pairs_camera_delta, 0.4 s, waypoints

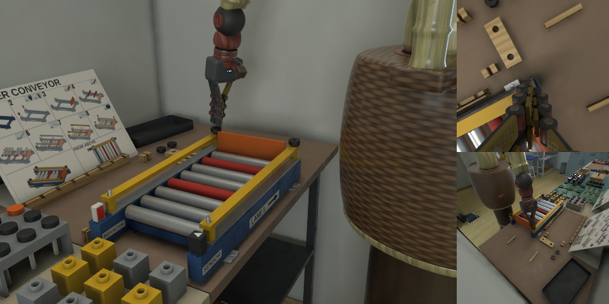R -30 -96 1192, -12 88 47, 82 -18 55, 0. Base. Camera 487, -2 -93 -36

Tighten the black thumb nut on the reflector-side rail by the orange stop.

position x=-3 y=+2 z=-6 rotation rx=-5.2 ry=+2.2 rz=-6.1 grip=+37 | base forward=+0 left=+0 turn_left=+0.0
